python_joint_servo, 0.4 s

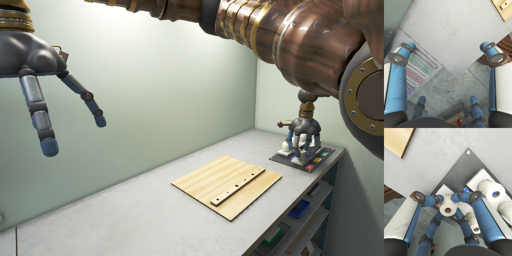R joints 92 94 -111 126 81 -71 129, 446 -506 66, 0 0 -100, -8 -100 0, 36, tips 0 -28 179, 28 -4 178, 4 27 178, -27 4 178. L joints -31 108 78 108 -111 -95 10, 578 453 391, 0 0 -100, 0 -100 0, 195, tips 0 110 179, 110 0 179, 0 -110 179, -110 0 179. Torso joints 318. Base. Camera 95 468 501, 74 -61 -30, -65 -76 -5
right.servo_j([1.613, 1.647, -1.937, 2.202, 1.409, -1.231, 2.258])
right.gripper.move(0.036)
right.move_thumb(0.000, -0.028, 0.179)
right.move_index(0.028, -0.004, 0.178)
right.move_middle(0.004, 0.027, 0.178)
right.move_ring(-0.027, 0.004, 0.178)
left.servo_j([-0.541, 1.892, 1.367, 1.884, -1.939, -1.656, 0.178])
left.gripper.move(0.195)
left.move_thumb(0.000, 0.110, 0.179)
left.move_index(0.110, 0.000, 0.179)
left.move_middle(0.000, -0.110, 0.179)
left.move_ring(-0.110, 0.000, 0.179)
torso.move(0.318)
base.move(0.000, 0.000, 0.000)

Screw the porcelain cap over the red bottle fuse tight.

right.servo_j([1.621, 1.629, -1.923, 2.202, 1.405, -1.253, 2.496])
right.gripper.move(0.020)
right.move_thumb(0.000, -0.013, 0.171)
right.move_index(0.009, 0.009, 0.168)
right.move_middle(-0.009, 0.006, 0.167)
right.move_ring(-0.008, -0.009, 0.168)
left.servo_j([-0.541, 1.892, 1.367, 1.886, -1.939, -1.656, 0.176])
